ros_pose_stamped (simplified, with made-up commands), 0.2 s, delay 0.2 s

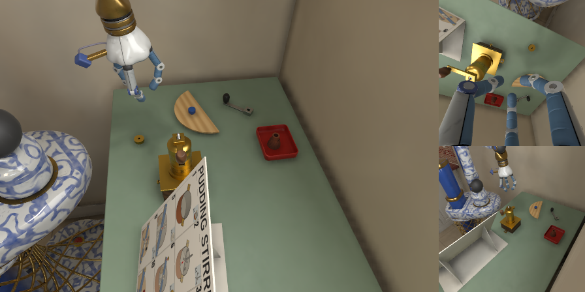R 354 -157 251, 11 -5 -99, 67 74 4, 32, tips 0 -24 146, 21 12 146, -21 12 146. Base. Camera 83 -666 699, 48 45 -75, 72 -69 4
pose: {position: {x: 0.3540, y: -0.1571, z: 0.2510}, orientation: {x: 0.362, y: 0.930, z: -0.003, w: 0.058}}
gripper: {position: 0.0324}
thumb: {thumb_x: 0.0000, thumb_y: -0.0243, thumb_z: 0.1460}
index: {index_x: 0.0211, index_y: 0.0121, index_z: 0.1460}
middle: {middle_x: -0.0206, middle_y: 0.0121, middle_z: 0.1461}
base: {forward: 0.0000, left: 0.0000, turn_left: 0.000}

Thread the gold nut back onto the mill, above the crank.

pose: {position: {x: 0.3535, y: -0.1028, z: 0.2253}, orientation: {x: 0.098, y: 0.993, z: -0.011, w: 0.063}}
gripper: {position: 0.0362}
thumb: {thumb_x: 0.0000, thumb_y: -0.0258, thumb_z: 0.1465}
index: {index_x: 0.0228, index_y: 0.0129, index_z: 0.1469}
middle: {middle_x: -0.0223, middle_y: 0.0130, middle_z: 0.1471}
base: {forward: -0.0001, left: 0.0000, turn_left: 0.000}
